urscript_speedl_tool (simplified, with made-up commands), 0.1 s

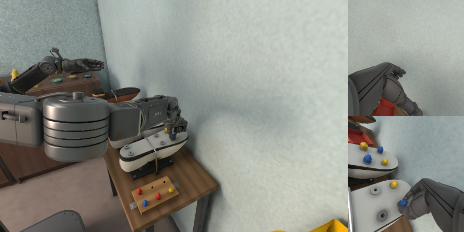R 12 457 587, -1 100 -2, 46 2 89, 4, tips 13 27 104, 13 51 105, 5 37 57, -8 33 52, -17 33 46. L -369 291 901, 93 9 -36, -36 -2 -93, 81, tips 13 10 103, 18 -89 104, 3 -89 105, -11 -90 102, -24 -88 86. Base. Camera 592, 2 53 85, 100 -3 0

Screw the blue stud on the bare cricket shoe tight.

right: speedl(in_tool([-0.001, 0.004, 0.002, -0.02, -0.02, 1.89]), a=5)
right: rq_move(255)
right: set_thumb([0.000, 0.000, 0.000])
right: set_index([0.000, 0.000, 0.000])
right: set_middle([0.000, 0.001, -0.010])
right: set_ring([0.001, -0.001, -0.014])
right: set_little([0.000, 0.000, 0.000])
left: speedl(in_tool([0.000, 0.000, 0.000, 0.00, 0.00, 0.00]), a=5)
left: rq_move(0)
left: set_thumb([0.000, 0.000, 0.000])
left: set_index([0.000, 0.000, 0.000])
left: set_middle([0.000, 0.000, 0.000])
left: set_ring([0.000, 0.000, 0.000])
left: set_little([0.000, 0.000, 0.000])
set_base([0.000, 0.000, 0.00])
